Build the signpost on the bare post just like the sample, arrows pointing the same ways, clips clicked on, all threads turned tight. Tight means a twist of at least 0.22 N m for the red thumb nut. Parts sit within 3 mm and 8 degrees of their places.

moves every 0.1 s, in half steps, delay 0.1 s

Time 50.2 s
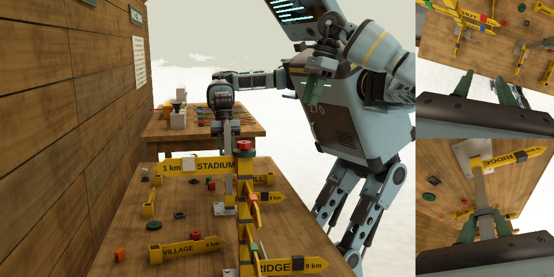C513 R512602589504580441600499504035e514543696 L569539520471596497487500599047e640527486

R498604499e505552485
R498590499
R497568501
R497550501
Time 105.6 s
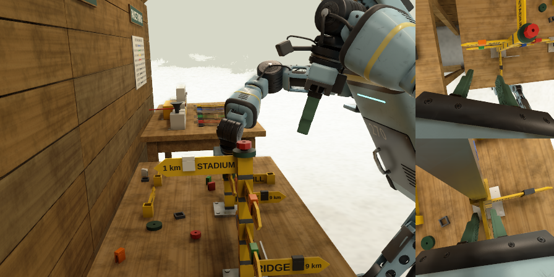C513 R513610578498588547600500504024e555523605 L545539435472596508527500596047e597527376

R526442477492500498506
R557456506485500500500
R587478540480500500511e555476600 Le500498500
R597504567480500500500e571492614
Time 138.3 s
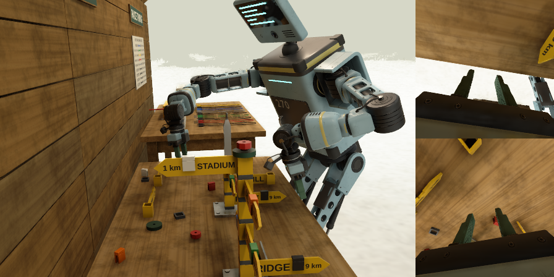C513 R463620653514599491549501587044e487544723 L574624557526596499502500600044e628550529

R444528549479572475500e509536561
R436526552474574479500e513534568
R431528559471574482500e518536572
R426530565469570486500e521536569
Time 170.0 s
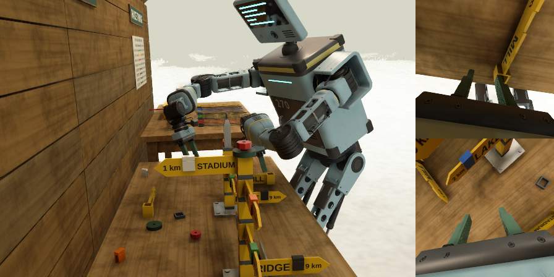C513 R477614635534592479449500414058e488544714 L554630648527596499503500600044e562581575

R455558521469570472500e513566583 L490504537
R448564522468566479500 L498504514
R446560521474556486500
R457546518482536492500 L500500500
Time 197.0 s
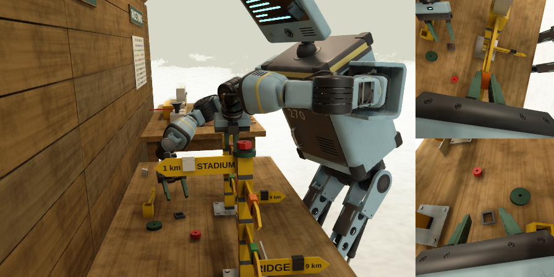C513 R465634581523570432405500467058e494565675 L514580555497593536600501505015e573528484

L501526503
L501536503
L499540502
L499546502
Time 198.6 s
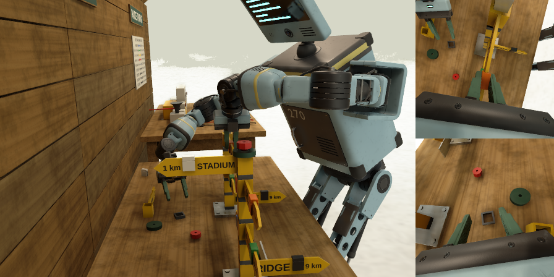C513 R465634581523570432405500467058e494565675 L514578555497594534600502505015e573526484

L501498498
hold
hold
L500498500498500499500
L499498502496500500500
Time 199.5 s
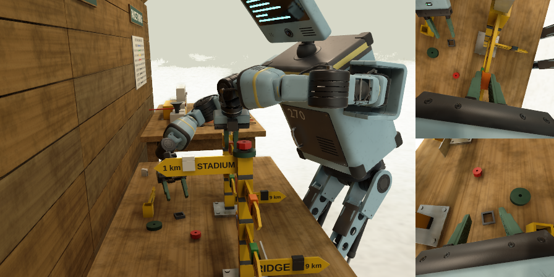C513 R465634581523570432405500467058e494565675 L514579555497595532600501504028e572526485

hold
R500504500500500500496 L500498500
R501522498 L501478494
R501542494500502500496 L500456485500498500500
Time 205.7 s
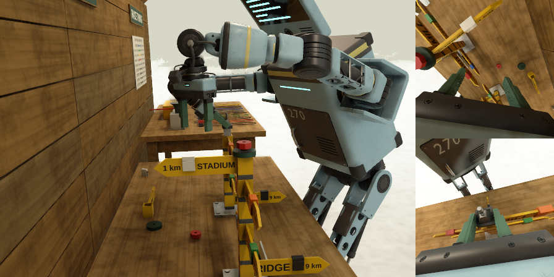C513 R513570588573569503503501400035e487537662 L489549494500600500427500568078e565506499

R501532498
R499522497
R499510497498500499500
hold
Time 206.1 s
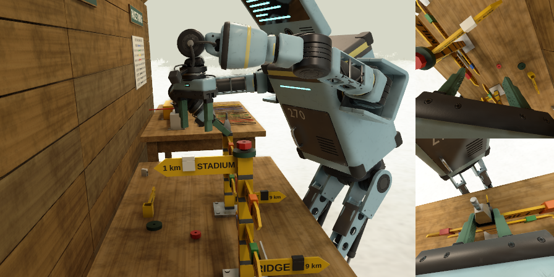C513 R513575588573569503503501400035e487539662 L489549494500600500427500568078e565506499

hold
R501504498500500500512
hold
hold
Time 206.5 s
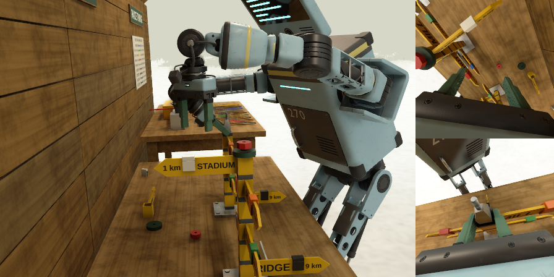C513 R513575588573568503503501400047e487539662 L489549494500600500427500568078e565506499

R500502500
hold
R487490500
R472474498
R453460496501504503500
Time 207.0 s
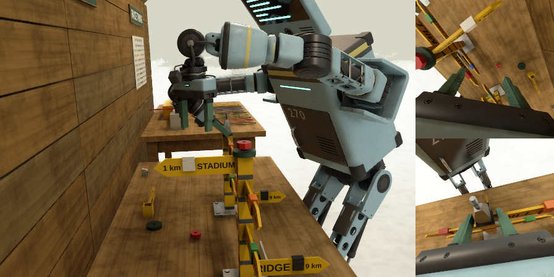C513 R511574588573568503503501400047e487538661 L489549494500600500427500568078e565506499

R435456497500512504500
R417490499499530511500
R401538501501550518500e500496539
R398580502506562520500e502512549
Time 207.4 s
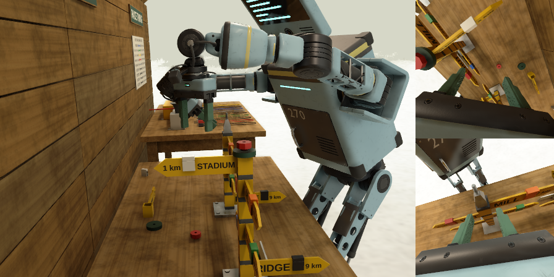C513 R496569587568573492487501401047e487535664 L489549494500600500427500568078e565506499

R402598503508566521500e503522550
R410608505510568522500e504526548
R411610507512572521497e507524543
R410610509517574521500e505524527
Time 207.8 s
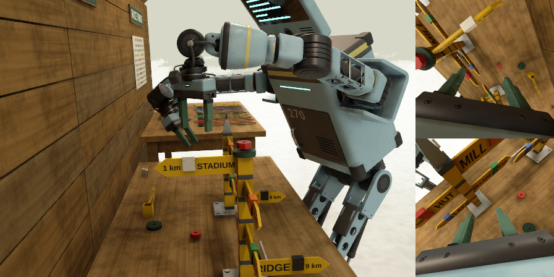C513 R475590589546583468442501419047e488540674 L489549494500600500427500568078e565506499

R407608510519576520500e502520510
R406608512521574516500e500520491
R402602512521572512500e500522471
R404596513521566507500
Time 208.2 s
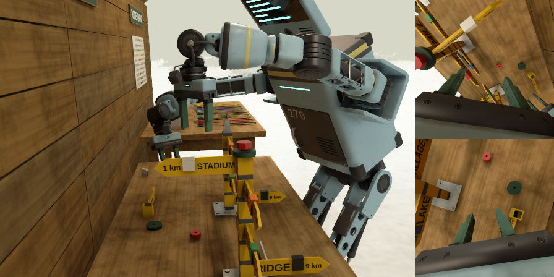C513 R455613592516592465408501461044e488545672 L489549494500600500427500568078e565506499

R408590513519556507500
R427574510514538504500
R448552507508522502500
R471526502504512502500
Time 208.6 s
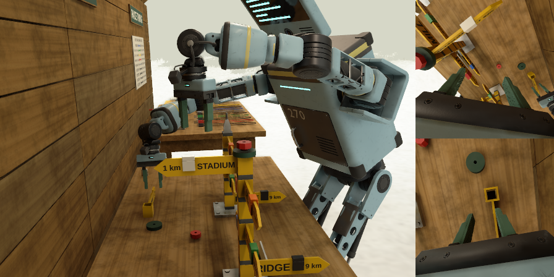C513 R437630595502596473400501495044e489553659 L489549494500600500427500568078e565506499

hold
hold
hold
hold
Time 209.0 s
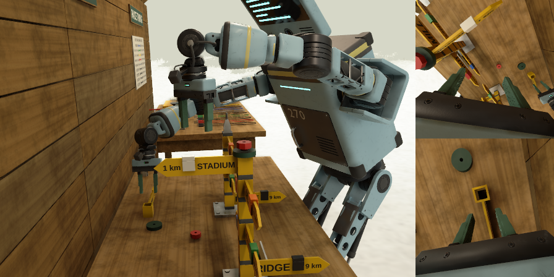C513 R435632595500597474400500499044e489553658 L489549494500600500427500568078e565506499

R501522498500498500490
R501544498500498500482
R502556496
R498552495
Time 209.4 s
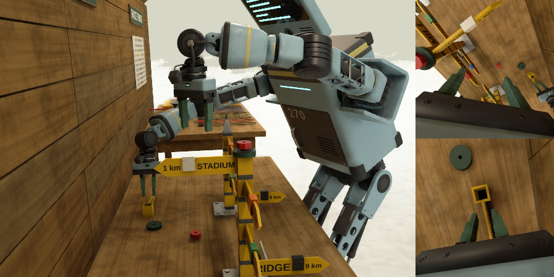C513 R435638595501597474400500498026e491558654 L489549494500600500427500568078e565506499

R501544494
R500536496
R499522497
hold
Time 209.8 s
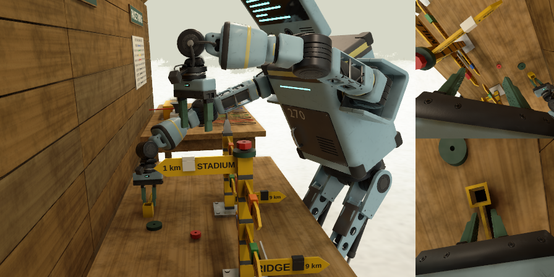C513 R435647594501597474400500498026e493564648 L489549494500600500427500568078e565506499

hold
R500500500500500500474
hold
hold
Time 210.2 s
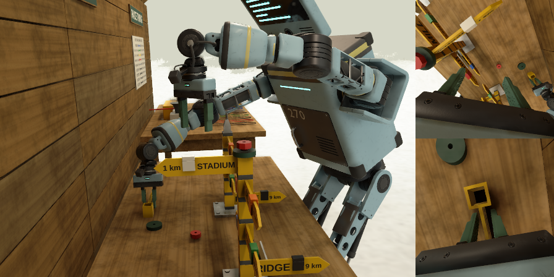C513 R435648594501597474400500498013e493564648 L489549494500600500427500568078e565506499

hold
hold
hold
R501476503
R503448503500498500500e478460538
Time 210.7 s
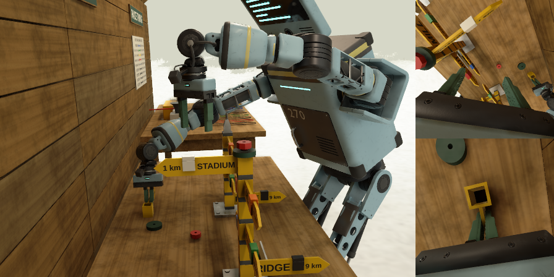C513 R435647594501597474400500498005e493563650 L489549494500600500427500568078e565506499

R510416502502488501500e476438548
R525396503504478500500e477430551
R544382500508468502500e479424550
R561380497509460500500e488424545
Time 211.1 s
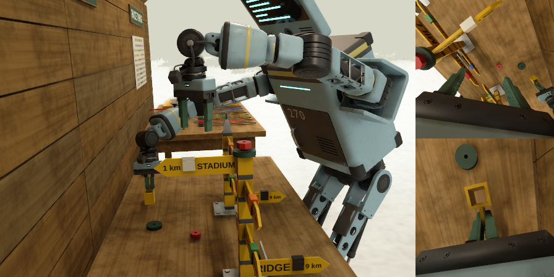C513 R439629595502597476401499487005e488548661 L489549494500600500427500568078e565506499

R570378492508456502500e492426536
R572382491508454502500e497432525
R572382491508452502500e501436518
R570382491506452501500e503440512
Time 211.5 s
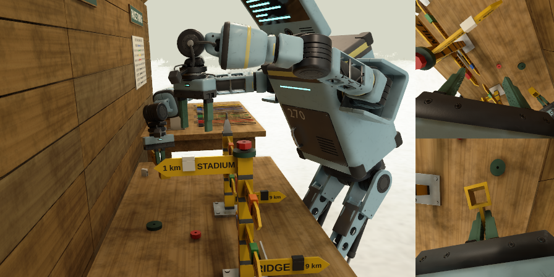C513 R453603593507598484410499456005e487533667 L489549494500600500427500568078e565506499

R573382490502450501500e504444511
R572382491502448501500e506442505
R572382491501446498500e507448499
R574384492501444498500e507452490
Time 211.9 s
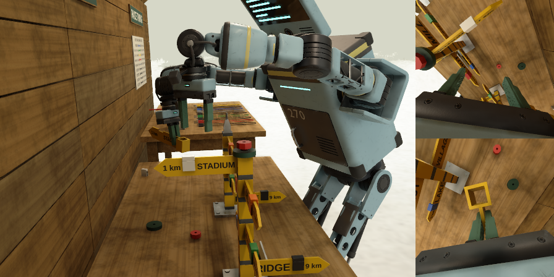C513 R468578590511599489432500426005e488521669 L489549494500600500427500568078e565506499

R580384493500438496500e510450487
R587390494497434492500e510452483
R597416496497430488500
R598436497497430488500
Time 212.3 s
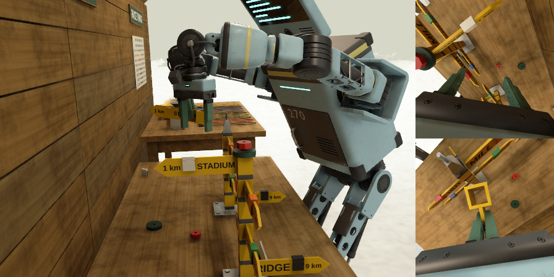C513 R486555589519598495472500404005e490512666 L489549494500600500427500568078e565506499

R582474498501450489500
R563496498502470492500
R531506499
R511502501499496497500
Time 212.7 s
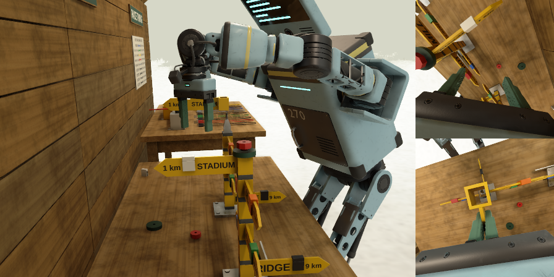C513 R502550588526597502504501400005e490512663 L489549494500600500427500568078e565506499

hold
hold
R498510495499502502500
R499522493498502504500
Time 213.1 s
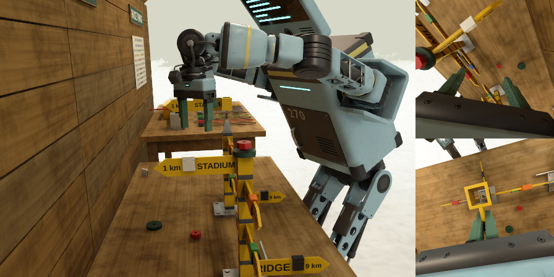C513 R503550588526597501504500400005e490512663 L489549494500600500427500568078e565506499

R500540496
R499554497e495520506
R498560499e494524508
R500560500e495524506
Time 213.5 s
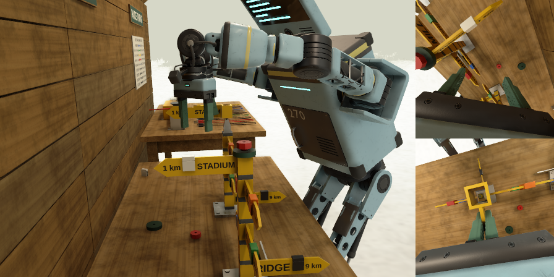C513 R502560587525597501504500400005e489516663 L489549494500600500427500568078e565506499

R500550500
R498536499
R498520499
hold
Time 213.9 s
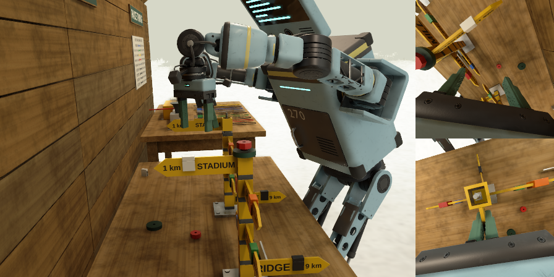C513 R502570588525597501504500400005e488520664 L489549494500600500427500568078e565506499

R500502500
hold
hold
R498502499499500502519
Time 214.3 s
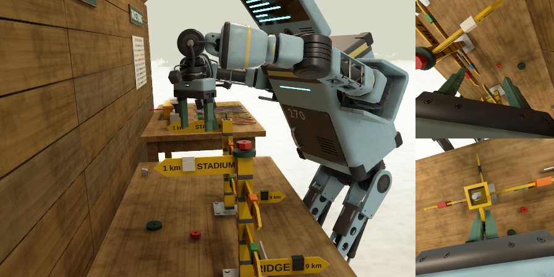C513 R502570588525597501504500400005e488521664 L489549494500600500427500568078e565506499

hold
hold
hold
R500498500
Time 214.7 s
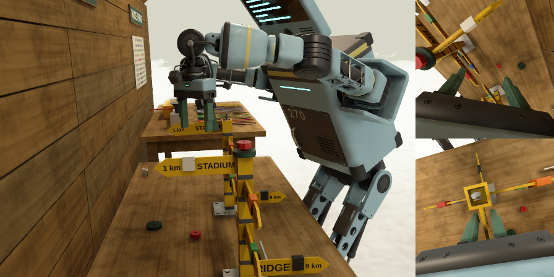C513 R502571587524597500504499400024e488521664 L489549494500600500427500568078e565506499

R497482501
R491460500
R480446506501502503500
R468442516499504506500
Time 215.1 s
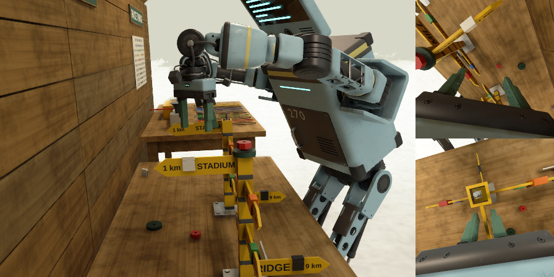C513 R501565588524597500503499400024e489517664 L489549494500600500427500568078e565506499

R450462547500506515500
R434494582500510524503e511490582
R425520602500512524500e514504599
R425534602501512522500e518518601
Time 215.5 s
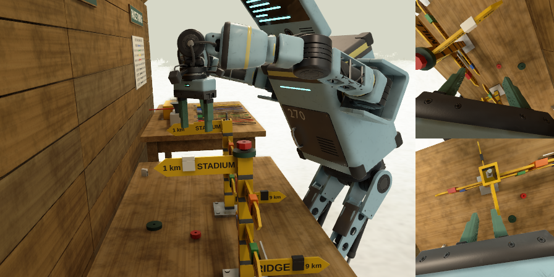C513 R491559597514599499499500400027e490515674 L489549494500600500427500568078e565506499

R425544600501512522500e521526593
R430550595502512521505e524530586
R429550593502512519500e527528576
R428556595503512517503e527530570
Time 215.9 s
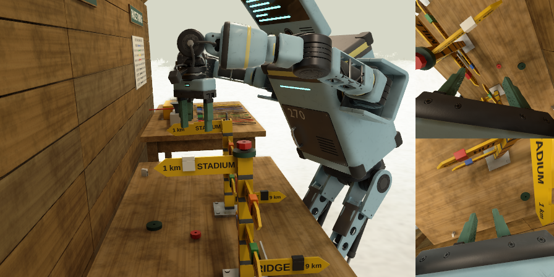C513 R475568619497600499490499401032e495520694 L489548494500600500427500568078e565506499

R429556593503512517500e531528563
R430560591503512517503
R430564589504512515500
R431564587502510514503
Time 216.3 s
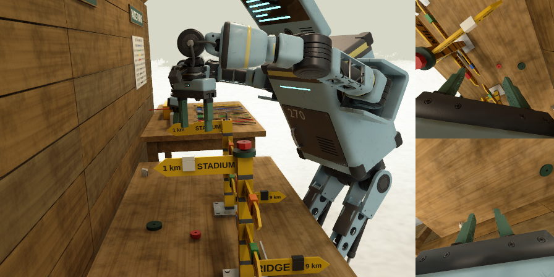C513 R458582642484599503480500402038e503528710 L489549494500600500427500568078e565506499

R432566585501510512500
R432568585502512510500
R433570584502512510500e514516517
R434572582503510508500
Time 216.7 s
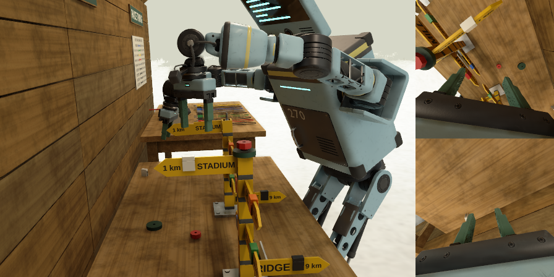C513 R446595659477597506473500404041e506533715 L489549494500600500427500568078e565506499

R434572582501510507500
R435574578502508505503
R435574580500508504500
R435576580500508504500
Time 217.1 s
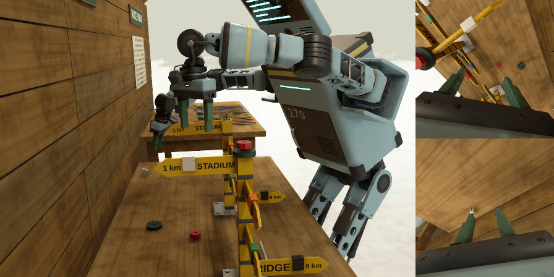C513 R432611678473596510467500406044e506537716 L489549494500600500427500568078e565506499

R439574575500506504500e476524467
R441570570501504503500e474532460
R452552553499504502500e476536461
R468540536e483526466
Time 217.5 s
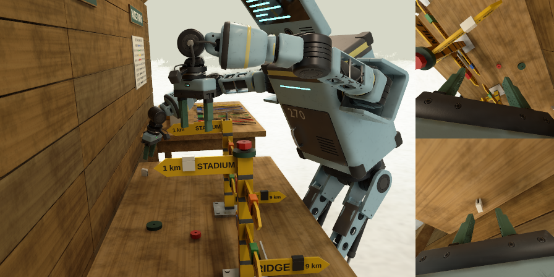C513 R419626695472595512463500407044e502543709 L489549494500600500427500568078e565506499

R482518516e489516480
Re497506492
R500502500
hold
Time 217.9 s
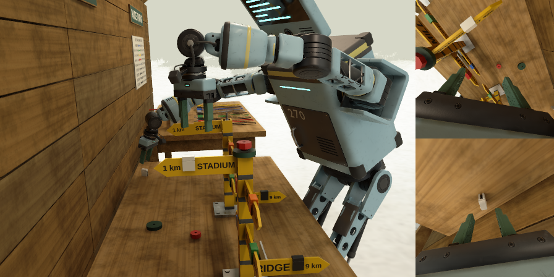C513 R415631701471595512461500408044e500547705 L489549494500600500427500568078e565506499

R500502500500500500492
R496516500
R492538503500500500485
R493552506
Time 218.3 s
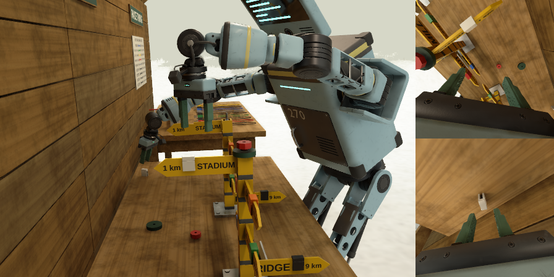C513 R414634701471595512462500408030e499550702 L489549494500600500427500568078e565506499

R492554507500498500500
R491546505
R495538502
R496524500
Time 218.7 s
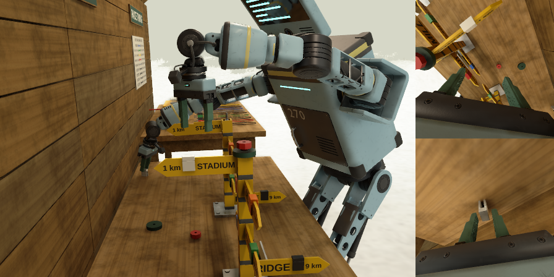C513 R412645702471595511462500407029e497559694 L489549494500600500427500568078e565506499

R499512502
hold
R500500500
hold
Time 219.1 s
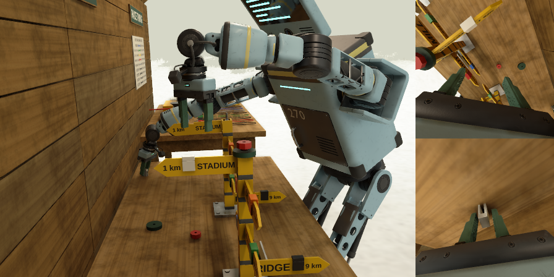C513 R412647702471595512462500407029e497560693 L489549494500600500427500568078e565506499

R500500500500500500471
R500500500
hold
hold
hold
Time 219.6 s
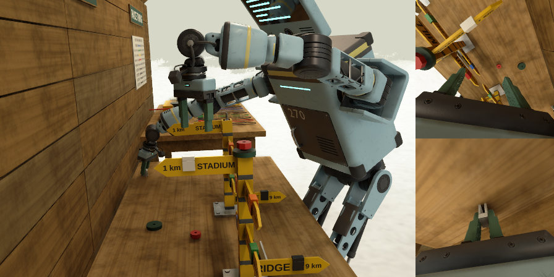C513 R412647702471595512462500407015e497560692 L489549494500600500427500568078e565506499

hold
R501476498
R503452497500498500500
R507430494500486504500
R511422485503470508500e525436575
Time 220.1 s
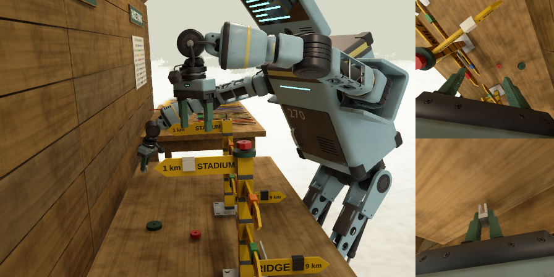C513 R413638701470595511466500406015e499553701 L489549494500600500427500568078e565506499

R516414474502458510500e534436575
R526412457500444513500e545446575
R534408441499432517500
R542410427499424517500
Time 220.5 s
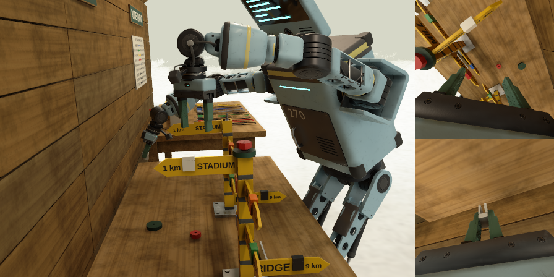C513 R418619693458591497505500400015e508541717 L489548494500600500427500568078e565506499

R549410417497420516500
R553410408494418513500
R559414404493416510500
R562418403491416509500
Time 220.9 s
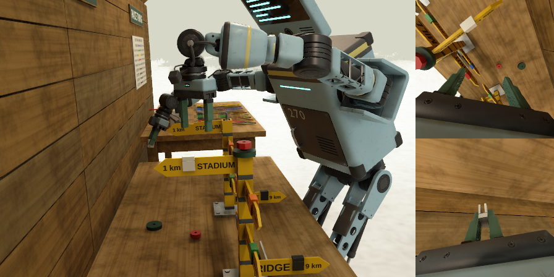C513 R429601674460586470561500421015e517537727 L489549494500600500427500568078e565506499

R564418404490416507500
R567418401492414503500
R568422399493414501500
R567426401494414499500e458486463
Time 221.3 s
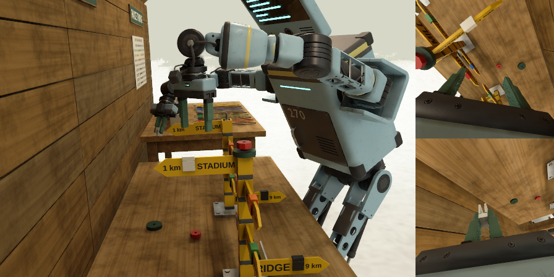C513 R441585656479583449593500463015e518536727 L489549494500600500427500568078e565506499

R569428402496414500500e451478453
R569430402498414499500
R568436406500416500500
R565440407500414500500
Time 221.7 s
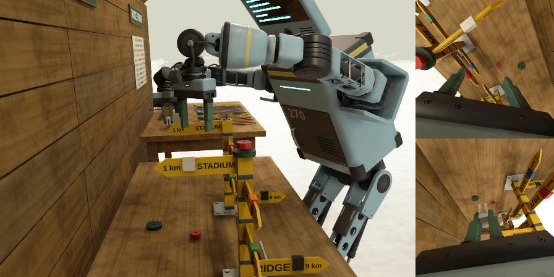C513 R456570635514582445597500525015e508532717 L489549494500600500427500568078e565506499

R561446409502416501500e438472399
R560452407504416502500
R556460407505418504500
R551470403506418507500
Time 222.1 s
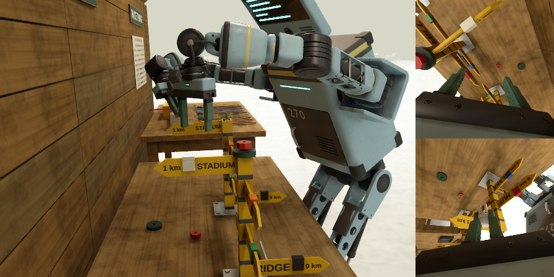C513 R470558612545584469557500582015e492525689 L489549494500600500427500568078e565506499

R547478398505422509500e472472355
R542490394502428510500e485476355
R534498401502440510500e500484370
R525502421498458508500e505492399
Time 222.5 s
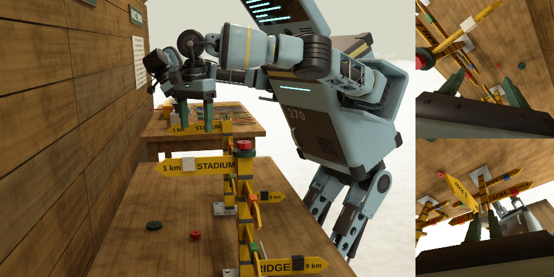C513 R479555590549587497507499600015e488521658 L489549494500600500427500568078e565506499

R516506450500478504500e508492440
R506504478499492502500e504498473
R501502494e502502496
hold
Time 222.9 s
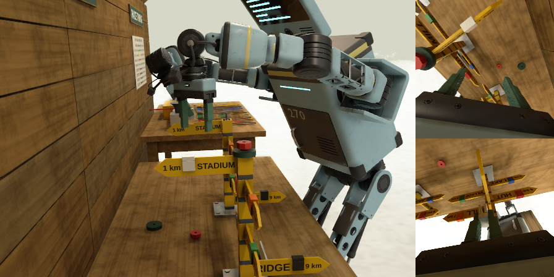C513 R481556583547588502496500600015e489520650 L489549494500600500427500568078e565506499

hold
R503502508499500497500
R507506514
R508506517499500497500
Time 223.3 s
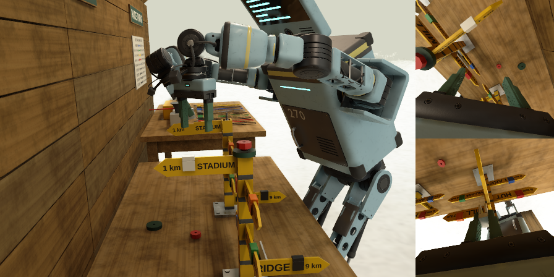C513 R481556585548588501497500600015e489521652 L489549494500600500427500568078e565506499

R508506517500500496500
R506510511499502497500
R503516503
R500522500
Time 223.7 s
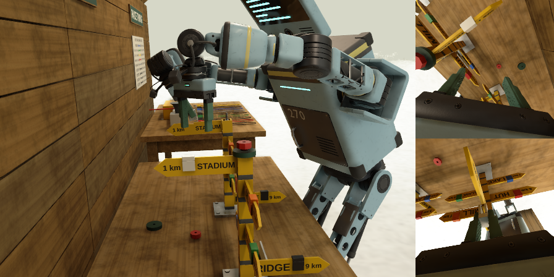C513 R483558587549587500497501600015e488522655 L489549494500600500427500568078e565506499

R498528499
R498530499
R500530500
R500522500
